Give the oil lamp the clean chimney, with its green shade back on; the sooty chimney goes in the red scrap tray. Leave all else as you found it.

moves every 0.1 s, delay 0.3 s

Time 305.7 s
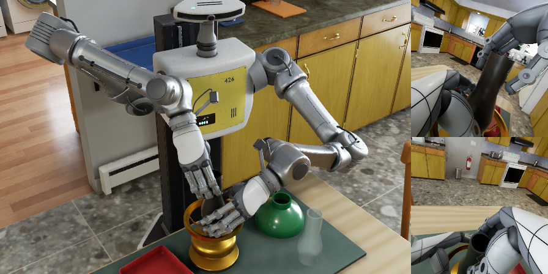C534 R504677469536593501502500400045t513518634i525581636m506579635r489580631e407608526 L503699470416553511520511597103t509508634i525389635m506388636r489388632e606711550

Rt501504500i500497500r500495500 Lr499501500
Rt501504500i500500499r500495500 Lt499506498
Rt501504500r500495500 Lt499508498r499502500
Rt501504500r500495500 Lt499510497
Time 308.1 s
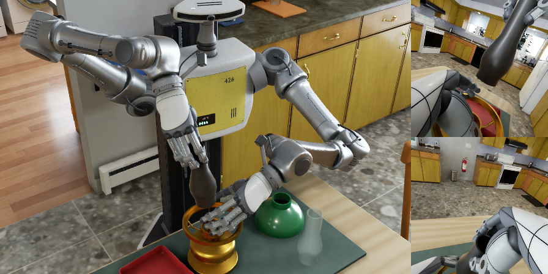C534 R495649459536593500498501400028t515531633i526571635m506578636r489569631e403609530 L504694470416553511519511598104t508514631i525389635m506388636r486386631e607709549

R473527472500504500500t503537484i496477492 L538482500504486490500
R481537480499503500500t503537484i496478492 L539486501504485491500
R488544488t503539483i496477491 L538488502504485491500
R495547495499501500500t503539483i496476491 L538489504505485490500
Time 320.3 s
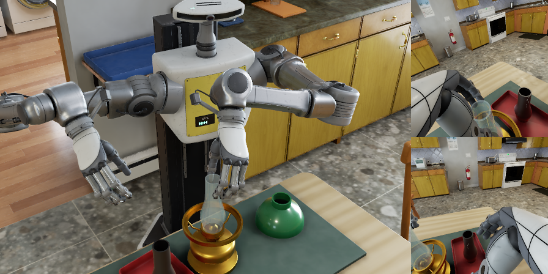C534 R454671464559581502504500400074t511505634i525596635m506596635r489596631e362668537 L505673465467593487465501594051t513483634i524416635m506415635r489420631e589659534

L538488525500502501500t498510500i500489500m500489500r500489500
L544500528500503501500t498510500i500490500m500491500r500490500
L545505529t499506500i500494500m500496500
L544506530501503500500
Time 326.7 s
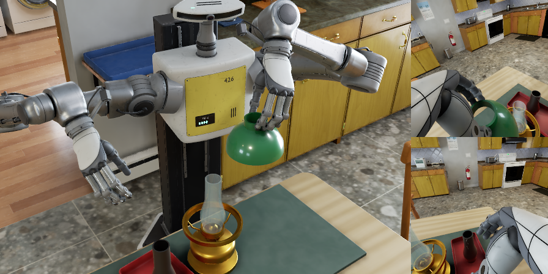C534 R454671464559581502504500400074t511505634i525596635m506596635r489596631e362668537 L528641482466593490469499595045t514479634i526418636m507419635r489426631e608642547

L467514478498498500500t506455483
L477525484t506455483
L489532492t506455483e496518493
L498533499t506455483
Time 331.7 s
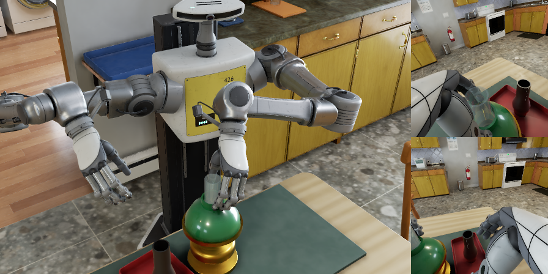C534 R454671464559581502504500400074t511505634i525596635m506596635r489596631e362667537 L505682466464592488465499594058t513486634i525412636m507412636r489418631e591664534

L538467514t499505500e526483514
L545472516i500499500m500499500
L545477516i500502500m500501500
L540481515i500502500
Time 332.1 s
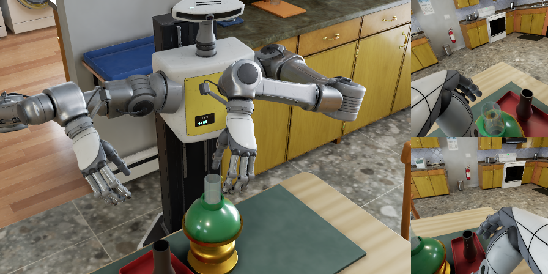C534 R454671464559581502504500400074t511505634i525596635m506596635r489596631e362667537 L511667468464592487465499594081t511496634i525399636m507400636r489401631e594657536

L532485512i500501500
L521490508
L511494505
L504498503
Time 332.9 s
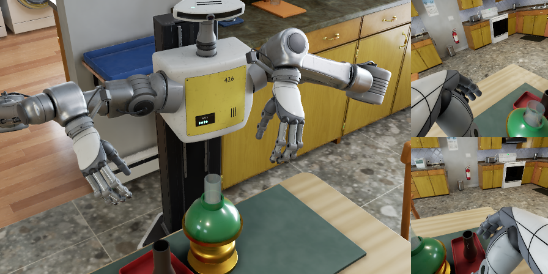C534 R454671464559581502504500400074t511505634i525596635m506596635r489596631e362668537 L536655476464592487465499594083t511499634i525399635m507399635r489399631e612652547

hold
hold
hold
hold
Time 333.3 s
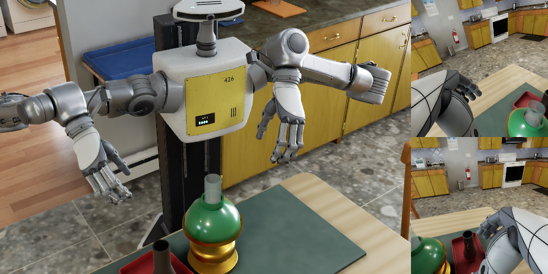C534 R454671464559581502504500400074t511505634i525596635m506596635r489596631e362668537 L536655476464592488465499594083t511499634i525399635m507399635r489399631e612652547

hold
hold
hold
hold
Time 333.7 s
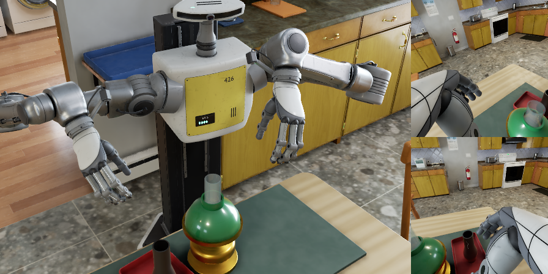C534 R454671464559581502504500400074t511505634i525596635m506596635r489596631e362668537 L536655476464592488465499594083t511499634i525399635m507399635r489399631e612652547

done
